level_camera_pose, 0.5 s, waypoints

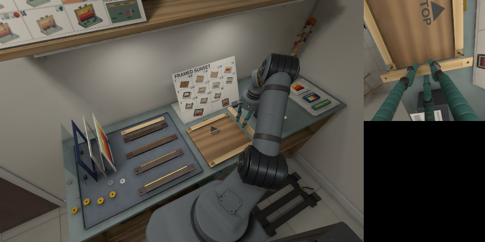R 339 755 619, 0 100 0, -84 0 54, 38. Base. Head -26 50. Camera 826, 0 77 64, 100 0 0
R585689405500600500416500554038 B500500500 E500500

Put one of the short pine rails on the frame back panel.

R582691404500600500416500554028
